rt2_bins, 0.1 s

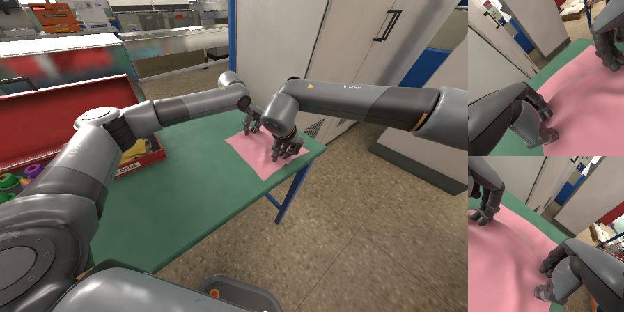R 553 -47 17, -4 6 -100, 74 -67 -8, 23, tips 16 18 124, 24 57 125, 6 58 124, -13 41 66. L 675 80 17, -4 4 -100, -74 67 6, 22, tips 18 -19 124, 24 -57 125, 6 -58 124, -13 -40 67. Base. Head 14 46. Camera 128 20 418, 68 17 -72, 25 -97 0

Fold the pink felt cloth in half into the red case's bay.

0 128 128 127 129 132 128 192 128 128 128 128 128 128 128 128 128 128 128 128 129 128 127 129 132 128 196 128 128 128 128 128 128 128 128 128 128 128 128 128 128 128 128 128
